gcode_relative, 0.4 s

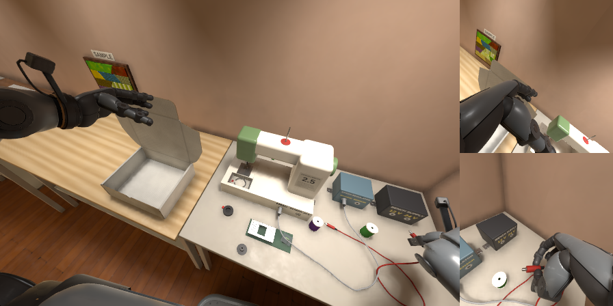R 408 -479 164, 30 21 -93, 7 -98 -20, 0, tips 14 34 107, 24 53 109, 6 45 63, -14 43 57. L 454 289 476, 40 -78 -47, -84 -52 15, 96, tips 17 13 122, 29 -106 123, 6 -107 125, -18 -107 121. Base. Camera 128 16 722, 67 14 -73, 21 -98 0

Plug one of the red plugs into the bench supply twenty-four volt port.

T1 G91 G1 X35.7 Y-67.4 Z-63.1 A3.5 B1.6 C-21.7 S0.0
